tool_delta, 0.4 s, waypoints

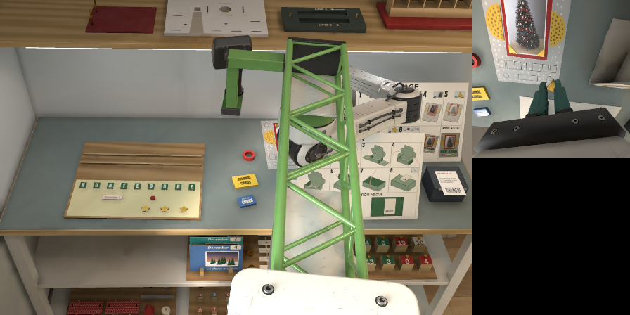R 348 1293 1501, -1 100 -2, 94 2 35, 16. Base. Camera 2225, 2 69 72, 100 -3 0

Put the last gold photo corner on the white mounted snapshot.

R540503519504501571495 B500500500
